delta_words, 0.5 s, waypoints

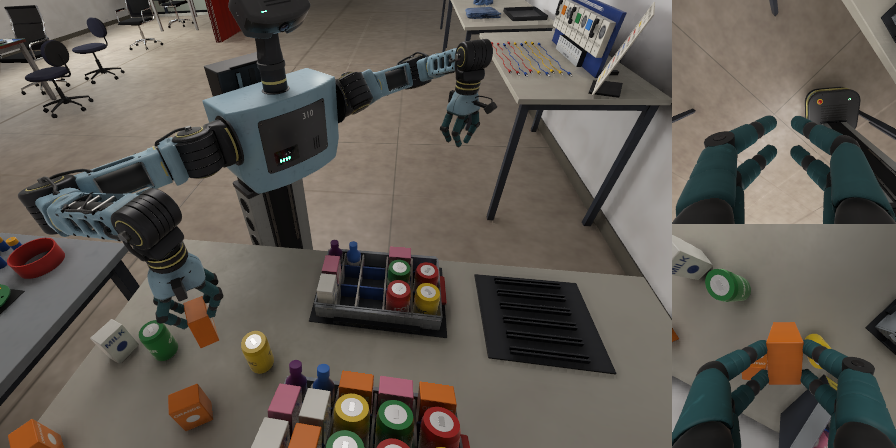R -295 514 369, -3 100 0, 88 3 47, 30, tips 19 -22 130, 19 24 131, -19 24 131, -19 -23 130. L 320 472 894, 0 100 0, -82 0 -57, 14, tips 18 15 131, 19 -15 131, -19 -16 131, -19 15 131. Base. Camera 703, -4 66 75, 100 6 0

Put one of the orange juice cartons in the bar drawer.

R right 208 away 87 tipnear 1 cw 28 tipleft 1 close 14t500523491i500464482m500465484r500532484 L right 1 tipaway 0 open 1i500500500m500500500r500500500 B500500500
